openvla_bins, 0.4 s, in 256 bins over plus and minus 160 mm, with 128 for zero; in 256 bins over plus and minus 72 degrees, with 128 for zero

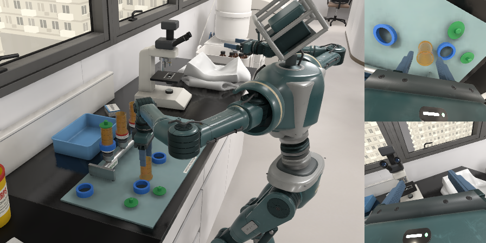R 260 -409 1860, -81 -28 51, 58 -36 73, 110. L -133 134 1313, -2 89 46, -22 45 -87, 59. Base. Camera 1662, 3 -89 -45

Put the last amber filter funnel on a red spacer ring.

128 128 128 128 128 128 255 128 141 135 128 128 128 136 128 128 128
